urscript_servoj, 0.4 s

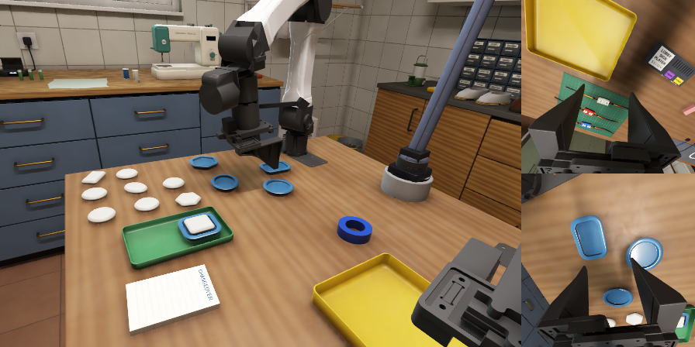R joints 17 -1 124 64 87 25, 229 -219 49, -13 2 -99, 14 99 0, 74. L joints -1 26 72 83 87 4, 398 294 121, -3 -5 -100, -9 100 -5, 75. Camera 646 284 326, -56 -70 -44, -80 60 6
servoj([0.2965, -0.0181, 2.1654, 1.1130, 1.5148, 0.4304]) # right
rq_move(4) # right
servoj([-0.0159, 0.4612, 1.2600, 1.4482, 1.5234, 0.0704]) # left
rq_move(0) # left

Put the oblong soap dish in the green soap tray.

servoj([0.2519, -0.1445, 2.3135, 1.1126, 1.5061, 0.3912]) # right
